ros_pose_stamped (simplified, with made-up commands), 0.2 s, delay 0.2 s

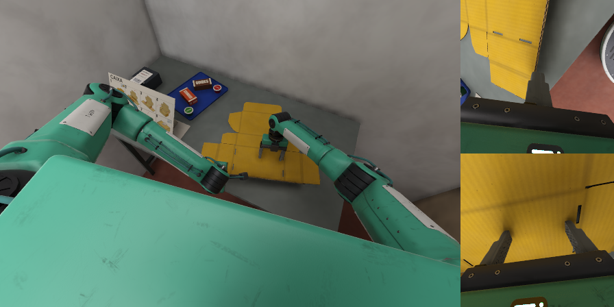R 587 -51 17, -27 -3 -96, 13 -99 0, 89. L 405 135 89, 45 5 -89, -88 -12 -45, 0. Base. Camera 116 20 817, 47 13 -87, 27 -96 0
right_pose: {position: {x: 0.5870, y: -0.0509, z: 0.0169}, orientation: {x: 0.988, y: 0.064, z: -0.138, w: 0.008}}
right_gripper: {position: 0.0888}
left_pose: {position: {x: 0.4046, y: 0.1346, z: 0.0895}, orientation: {x: -0.731, y: 0.641, z: -0.157, w: 0.173}}
left_gripper: {position: 0.0000}
base: {forward: 0.0000, left: 0.0000, turn_left: 0.000}

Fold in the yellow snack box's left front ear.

right_pose: {position: {x: 0.5813, y: -0.0534, z: 0.0030}, orientation: {x: 0.987, y: 0.066, z: -0.145, w: 0.005}}
right_gripper: {position: 0.0890}
left_pose: {position: {x: 0.3908, y: 0.1464, z: 0.0826}, orientation: {x: -0.729, y: 0.639, z: -0.166, w: 0.184}}
left_gripper: {position: 0.0001}
base: {forward: -0.0002, left: -0.0002, turn_left: 0.000}
